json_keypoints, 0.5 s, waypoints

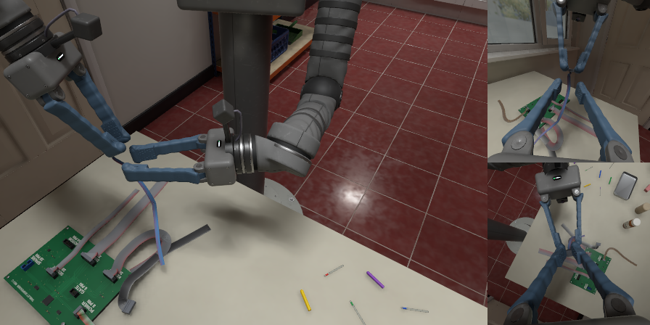R 569 -108 250, 1 42 -91, 98 19 10, 11. L 568 -84 208, 20 -98 -8, -98 -19 -10, 30. Camera 913 159 593, -69 -13 -71, -17 98 -1
{"right": {"points": [567.4, -158.9, 359.1, 553.6, -110.9, 248.9, 584.0, -105.2, 252.0]}, "left": {"points": [544.1, 33.0, 217.3, 543.0, -89.0, 205.1, 592.3, -79.5, 210.2]}}

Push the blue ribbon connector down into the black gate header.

{"right": {"points": [567.4, -159.0, 359.1, 555.7, -110.5, 249.2, 581.8, -105.6, 251.8]}, "left": {"points": [545.9, 19.6, 204.1, 546.0, -102.9, 198.0, 595.0, -92.8, 202.7]}}
